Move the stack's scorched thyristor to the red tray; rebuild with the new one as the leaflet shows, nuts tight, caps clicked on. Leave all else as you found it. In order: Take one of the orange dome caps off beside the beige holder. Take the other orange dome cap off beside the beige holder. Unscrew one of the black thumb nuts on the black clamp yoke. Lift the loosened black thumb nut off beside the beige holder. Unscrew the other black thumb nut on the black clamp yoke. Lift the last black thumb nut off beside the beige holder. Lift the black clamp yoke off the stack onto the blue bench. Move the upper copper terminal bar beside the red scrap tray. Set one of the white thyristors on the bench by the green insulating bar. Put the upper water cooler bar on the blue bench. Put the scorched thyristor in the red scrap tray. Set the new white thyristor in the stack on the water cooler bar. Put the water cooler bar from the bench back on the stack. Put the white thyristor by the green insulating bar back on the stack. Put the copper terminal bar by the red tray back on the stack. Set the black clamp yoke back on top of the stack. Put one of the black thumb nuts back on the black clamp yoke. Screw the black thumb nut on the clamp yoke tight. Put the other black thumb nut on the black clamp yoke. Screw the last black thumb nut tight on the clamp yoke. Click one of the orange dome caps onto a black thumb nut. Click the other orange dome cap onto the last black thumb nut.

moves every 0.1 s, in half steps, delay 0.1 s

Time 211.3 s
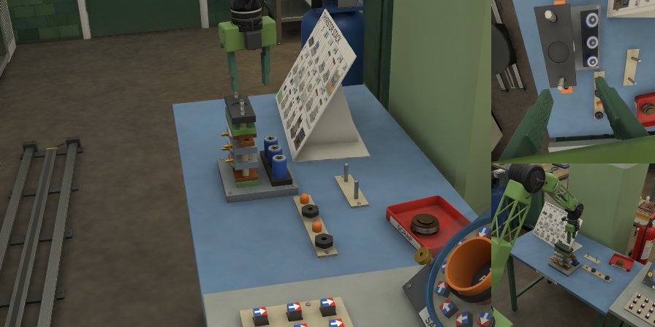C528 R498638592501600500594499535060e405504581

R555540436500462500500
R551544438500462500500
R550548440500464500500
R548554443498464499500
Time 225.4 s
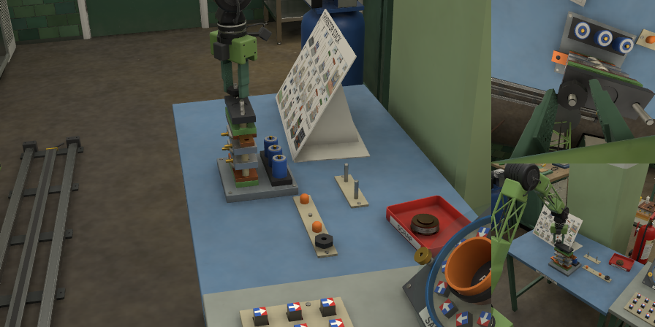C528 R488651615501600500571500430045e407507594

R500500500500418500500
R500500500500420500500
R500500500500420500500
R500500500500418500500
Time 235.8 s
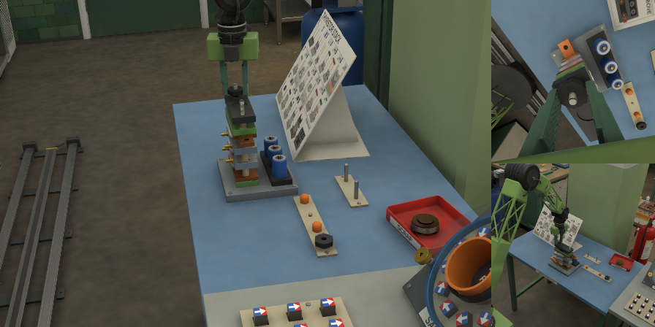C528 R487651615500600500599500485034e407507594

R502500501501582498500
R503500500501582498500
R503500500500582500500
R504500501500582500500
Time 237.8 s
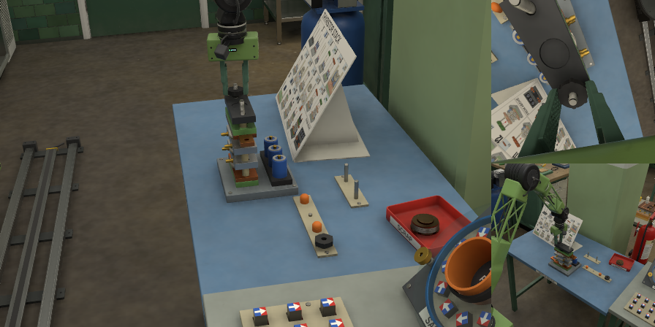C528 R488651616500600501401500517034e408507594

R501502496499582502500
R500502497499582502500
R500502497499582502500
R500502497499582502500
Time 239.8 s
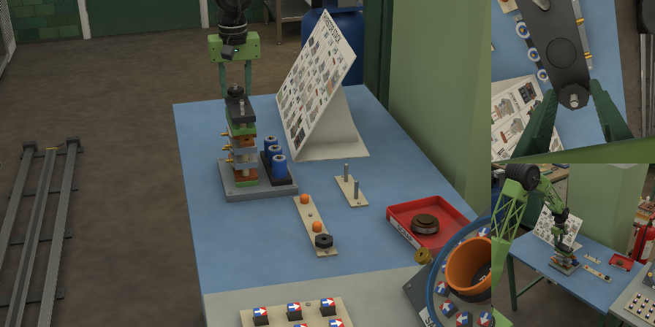C528 R488652615500600500402500480045e408508594

R500500500500420500500
R500500500500418500500
R500500500500418500500
R501502498500418500500
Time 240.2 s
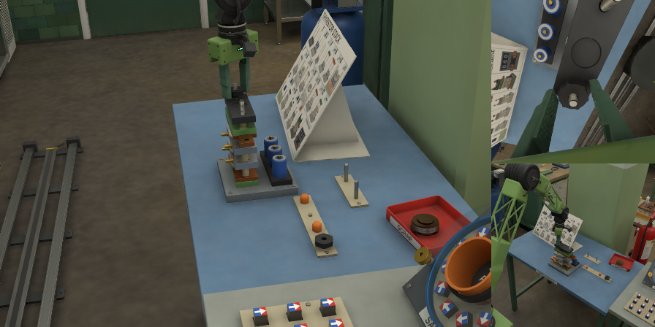C528 R488651615500600500432500427045e408508594

R500500500500418500500
R500498500500420500500
R500500500500420500500
R500502500500418500500
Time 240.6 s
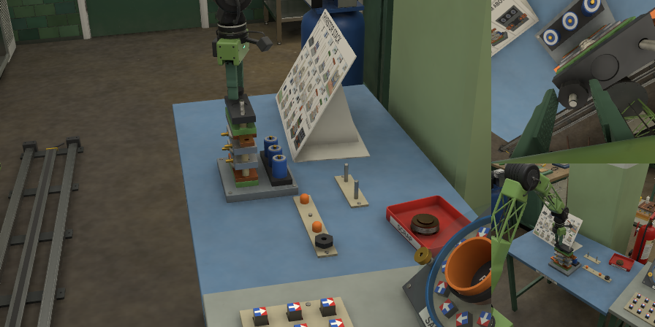C528 R488652615500600500494500400045e408507594

R500500500500418500500
R500500500500418500500
R500500500500418500500
R500500500500418500500
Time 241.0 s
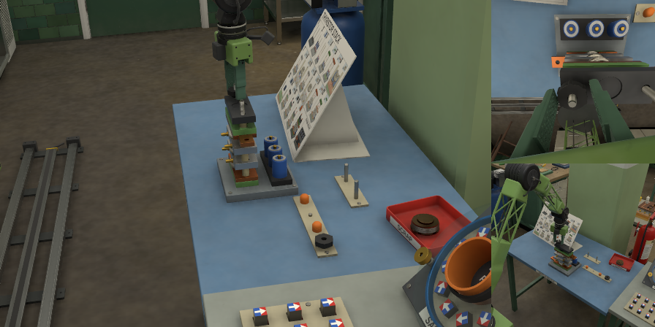C528 R488652615500600500547500412045e408507594

R500500500500420500500
R500500500500420500500
R500500500500418500500
R500500500500418500500
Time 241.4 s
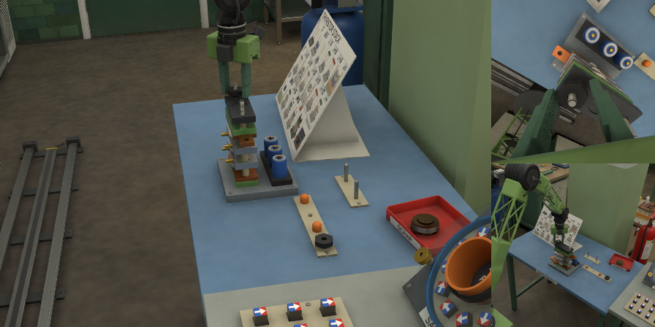C528 R488651615501600500589500455045e408507594

R500500500500418500500
R500500500500418500500
R500500500500418500500
R500500500500420500500
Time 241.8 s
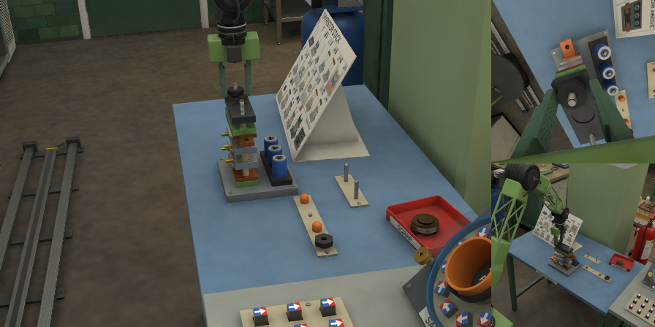C528 R488652615500600500599500515045e408507594

R500500500500420500500
R500500500500418500500
R500500500500418500500
R500500500500428500500
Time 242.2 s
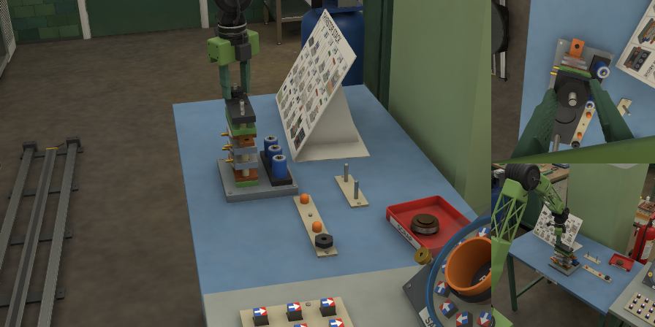C528 R488651615500600500572500570045e408507594

R500500500500460500500
R500500500500488500500
hold
hold
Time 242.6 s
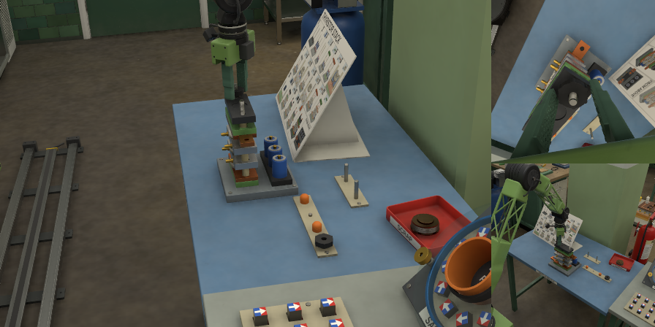C528 R488651615500600500552500586045e408508594

R500500500500508500460
R500500500500520500460
R500500500500546500460
R500500500500570500464
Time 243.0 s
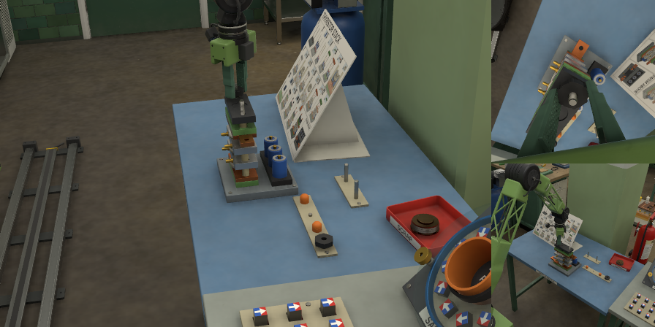C528 R488652615500600500566500575035e408508594

R500500500500580500500
R500500500500580500500
R502500501500582500500
R502500501500582500500
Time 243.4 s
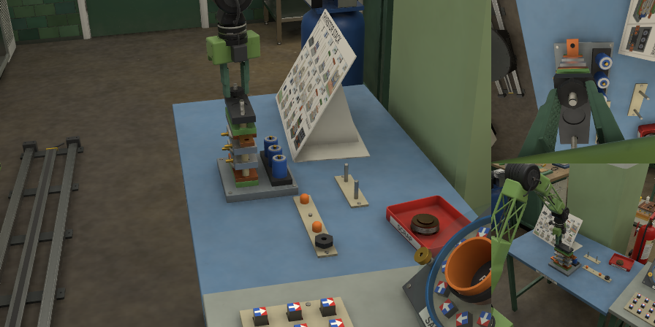C528 R488652615500600500595500532034e408507594

R502500501498582499500
R502500501500582500500
R502500501500582500500
R502500501500582500500
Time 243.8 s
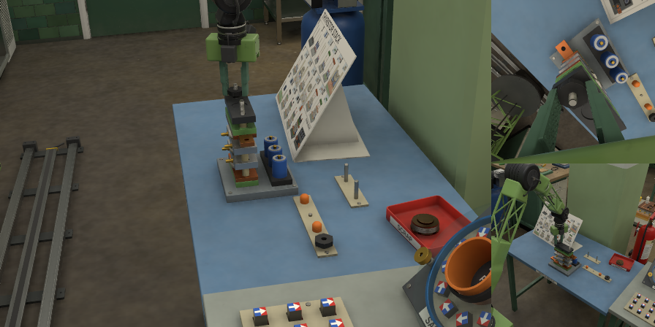C528 R487652615500600500595500470034e408507594

R503500502500582500500
R503500502500580500500
R504500501500580500500
R504500501500582500500
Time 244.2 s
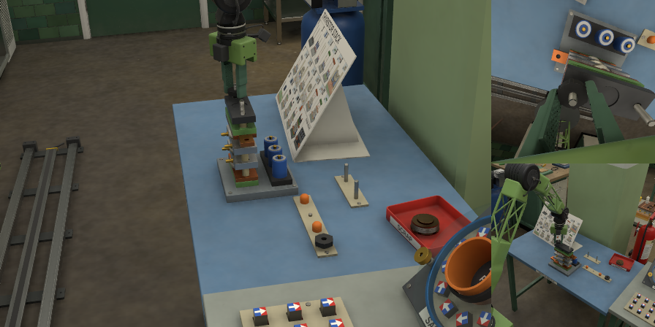C528 R487652615500600500555500416034e408507594

R504500501500582500500
R504500501500582500500
R504500501500582500500
R506500499500582500500
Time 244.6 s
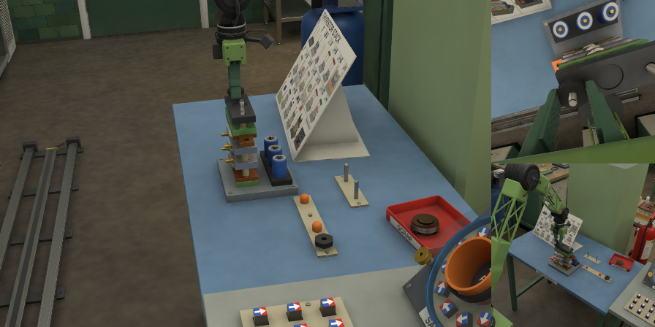C528 R487652616500600500504500400034e408508594

R506500499498582499500
R504500498498582499500
R504500498498582499500
R504500498498582499500
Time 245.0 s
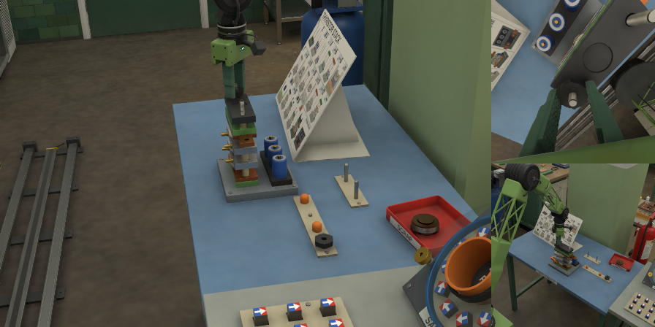C528 R487652616499600500445500416034e408508594

R504500498498582499500
R504500498498582499500
R502500497498582499500
R502500497498582499500
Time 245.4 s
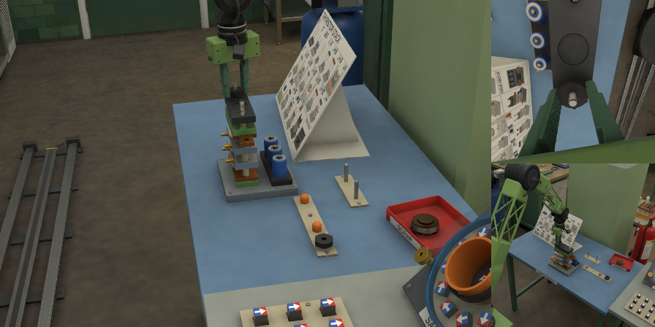C528 R487652616500600501407500464034e408508594

R502500497497582500500
R502500497499580502500
R501500496500580500500
R501500496499582502500
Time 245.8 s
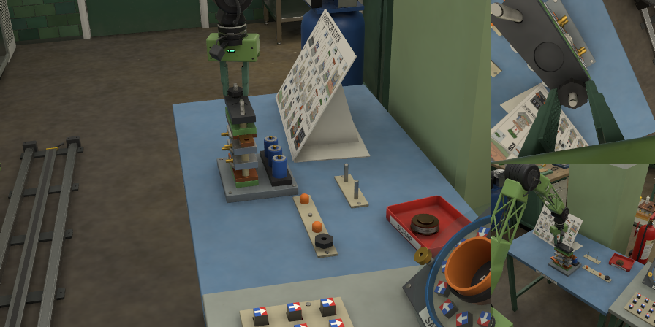C528 R488652616500600500403500524034e408508594

R501500496499582502500
R500500497499582502500
R500500497499582502500
R500500497499572502500
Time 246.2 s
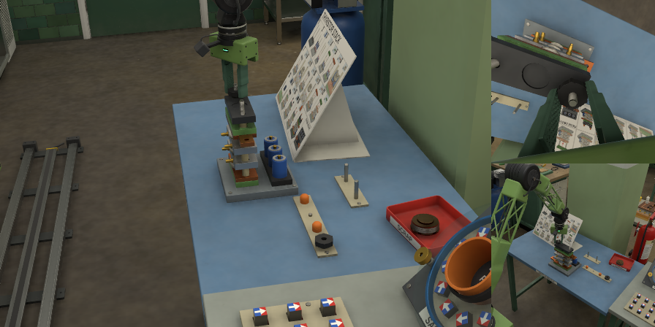C528 R488652616500600500435500576034e408508594

R500500497499540502500
R500500497500512500500
hold
hold
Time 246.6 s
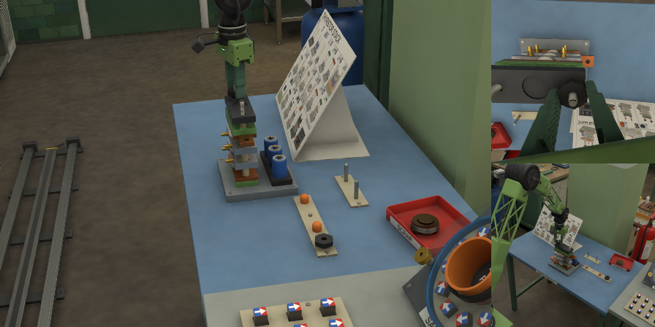C528 R488652616500600500457500590034e408508594

R500500497500492500510
R500500497500480500500
R498500499500454500500
R499500502500430500500
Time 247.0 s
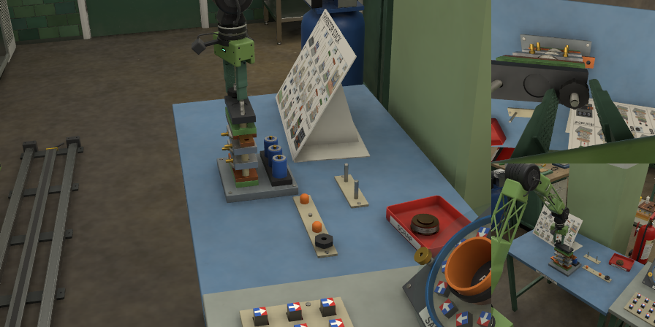C528 R488652615500600500442500581045e408508594

R500500500500420500500
R500500500499418502500
R500500500500418500500
R500500500500418500500
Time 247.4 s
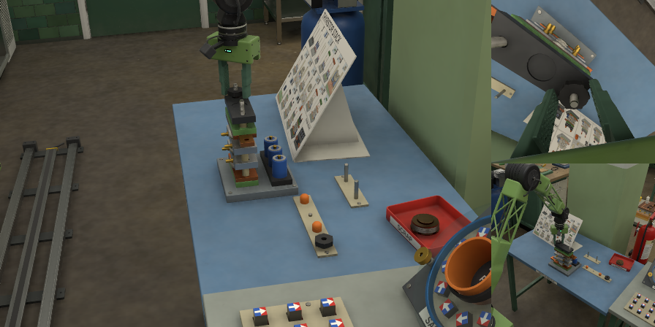C528 R488652616500600500406500533045e408508594

R501498498500420500500
R502500501500420500500
R500500500500418500500
R500500500500418500500
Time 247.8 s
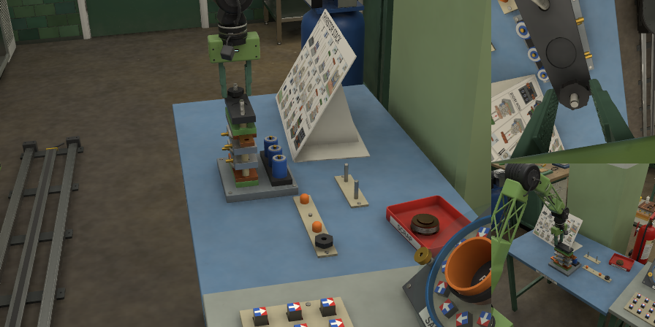C528 R488652615500600500402500480045e408508594

R500500500500418500500
R500500500500418500500
R500500500500418500500
R500500500500420500500
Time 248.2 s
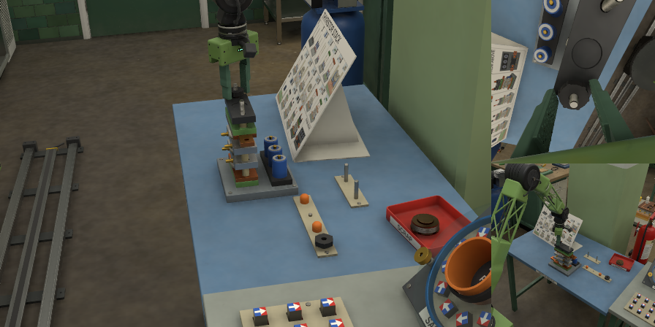C528 R488652615500600500438500422045e408508594

R500500500500420500500
R500500500500418500500
R500500500500418500500
R500500500500418500500
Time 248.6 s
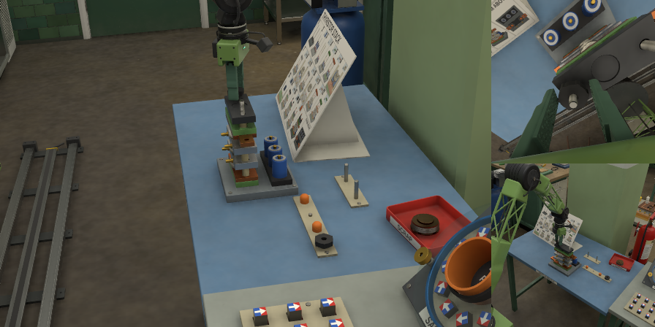C528 R488652615500600500495500400045e408508594

R500500500500418500500
R500500500500418500500
R500500500500420500500
R500500500500420500500
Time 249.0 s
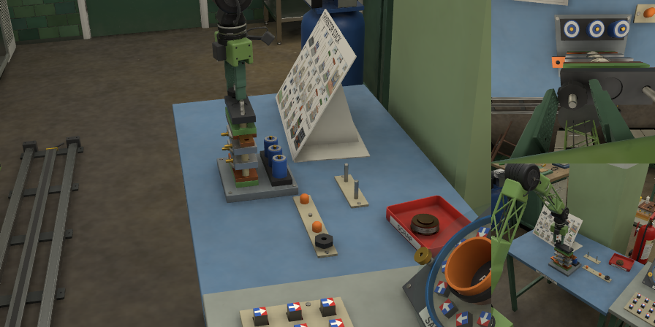C528 R488652615500600500553500415045e408508594

R500500500500418500500
R500500500500418500500
R500500500500418500500
R500500500500418500500
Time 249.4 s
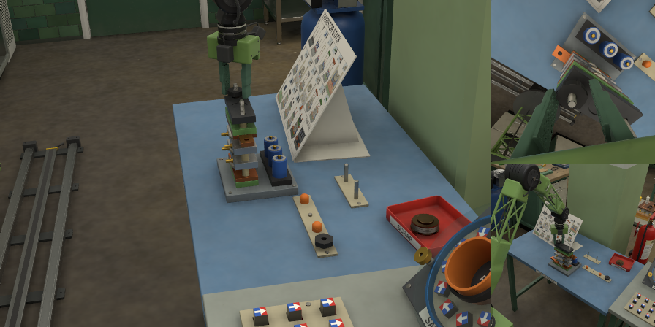C528 R488652615500600500589500455045e408508594

R500500500500420500500
R500500500498420499500
R500500500498418499500
R500500500500418500500
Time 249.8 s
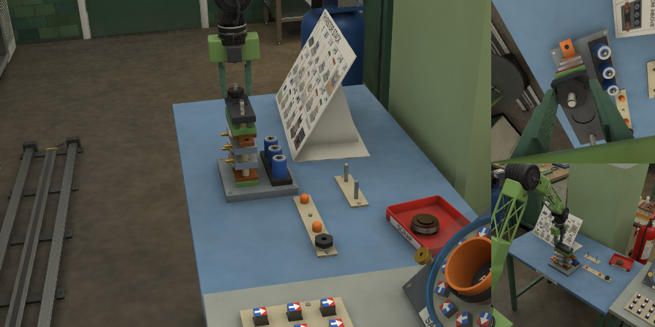C528 R488652615501600500599499515045e408508594

R500500500500418500500
R500500500500418500500
R499500502500418500500
R500500500500430500500
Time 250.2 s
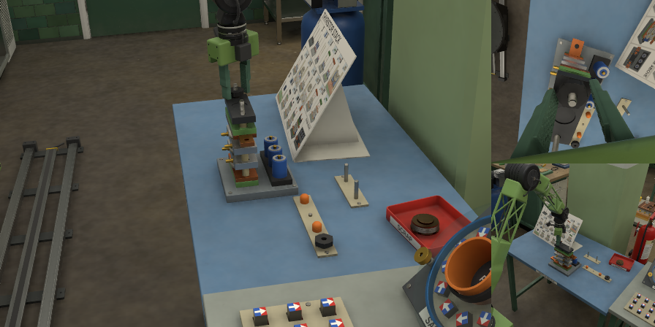C528 R488652616500600500572500570045e408508594

R500500500500460500500
hold
hold
R500500500500508500460
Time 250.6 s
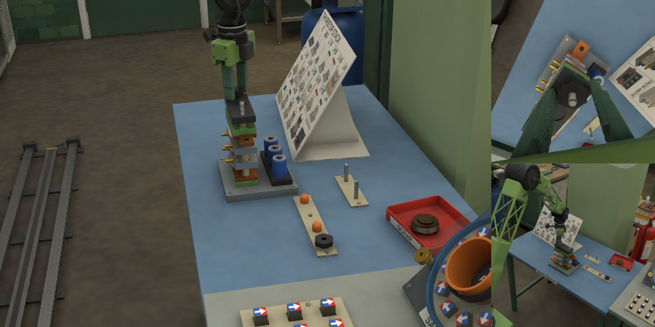C528 R488652616500600500552500586045e408508594

R500500500500520500460
R500500500500546500460
R500500500500570500500
R500500500500580500500
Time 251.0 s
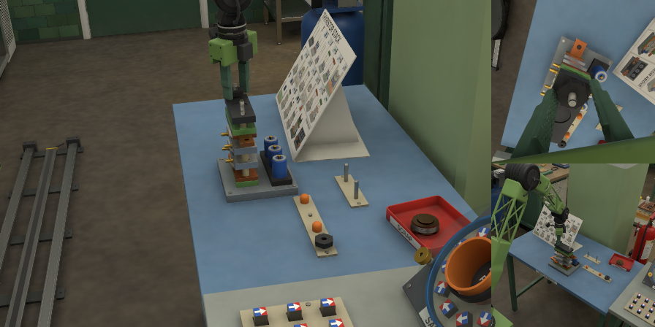C528 R488652616500600500571500570045e408508594

R500500500500580500500
R500500500500580500462
R502500501500582500500
R502500501500582500500
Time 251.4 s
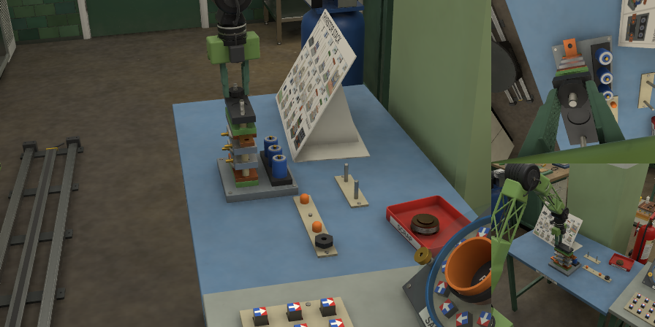C528 R488652615500600500600500509035e408508594

R502500501500582500500
R502500501500582500500
R502500501500582500500
R503500500500582500500
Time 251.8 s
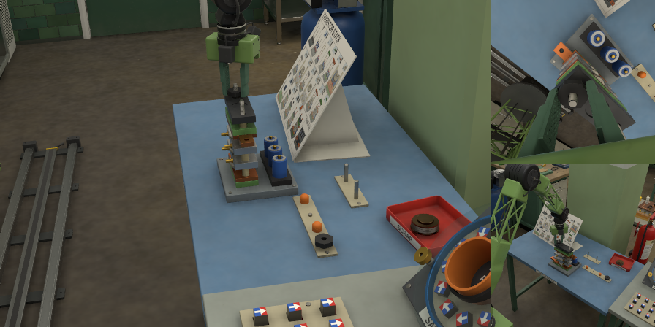C528 R487652615500600500586500449035e408508594

R503500500500582500500
R503500500500582500500
R503500500500582500500
R503500500500582500500
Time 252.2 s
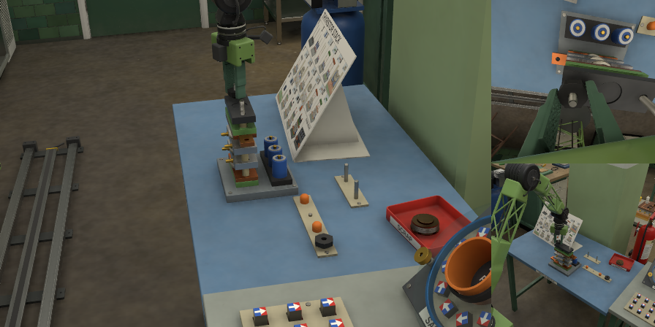C528 R487652615500600500541500409035e408508594

R503500500500582500500
R503500500500582500500
R503500500500582500500
R503500500500582500500
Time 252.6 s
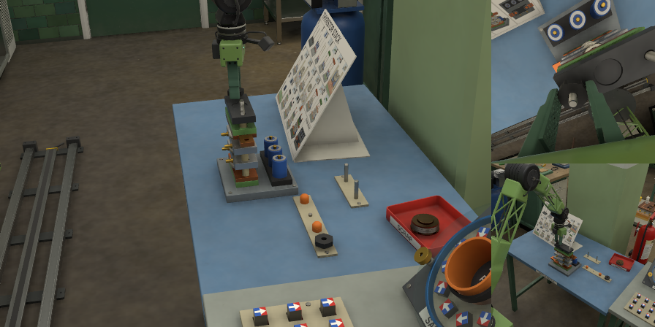C528 R487652616500600500480500402035e408508594

R504500498500582500500
R504500498500582500500
R504500498500582500500
R504500498500582500500
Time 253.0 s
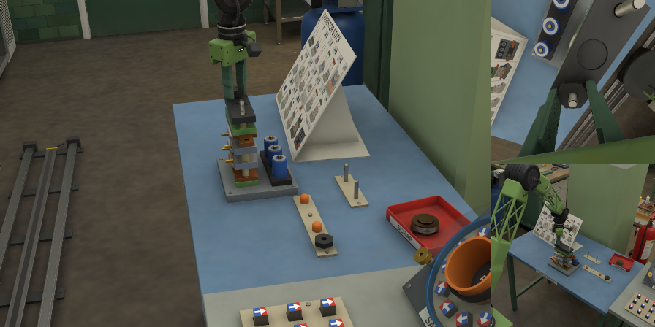C528 R487652616500600500432500426035e408508594

R504500498500582500500
R502500497500582500500
R502500497500582500500
R502500497500582500500
